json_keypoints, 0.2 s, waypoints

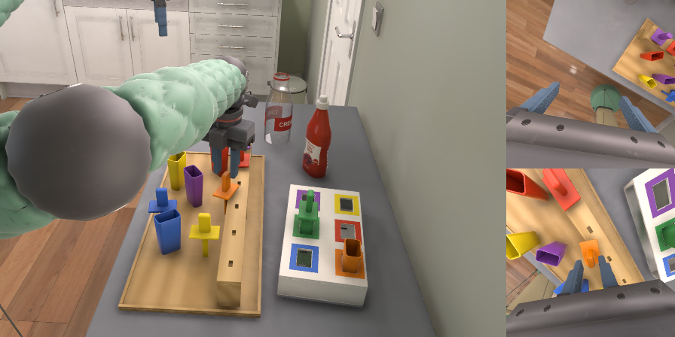R 744 -7 141, 1 0 -100, 79 -62 0, 29. L 658 419 332, 0 0 -100, 0 -100 0, 110. Camera 576 -799 690, 23 80 -56, 97 -25 4
{"right": {"points": [742.9, -7.2, 261.5, 724.4, 7.8, 141.4, 762.7, -22.2, 141.6]}, "left": {"points": [657.8, 419.1, 451.7, 657.6, 354.1, 331.7, 657.7, 484.1, 331.7]}}

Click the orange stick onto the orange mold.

{"right": {"points": [742.8, -7.2, 231.5, 724.4, 7.7, 111.3, 762.7, -22.2, 111.6]}, "left": {"points": [657.9, 419.5, 451.4, 657.8, 354.5, 331.4, 657.8, 484.5, 331.5]}}
